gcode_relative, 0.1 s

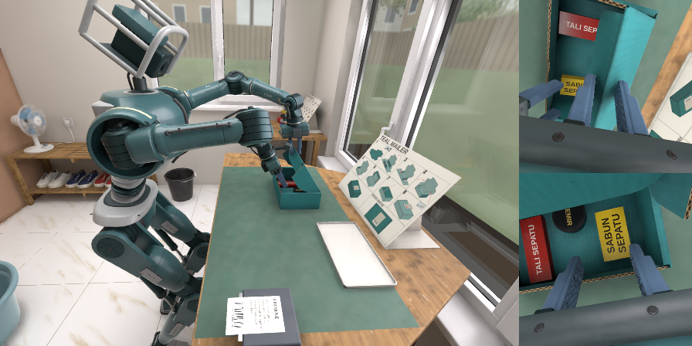R 513 22 875, 51 -3 -86, -4 -100 1, 53. L 579 108 968, 14 1 -99, 99 -5 14, 23. Base. Camera 292 -807 1329, 13 89 -44, 99 -13 3

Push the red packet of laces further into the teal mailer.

T1 G91 G1 X-1.4 Y21.2 Z1.2 A0.1 B1.0 C0.0 S53.0
T2 G91 G1 X0.0 Y0.0 Z0.0 A0.0 B0.0 C0.0 S22.0
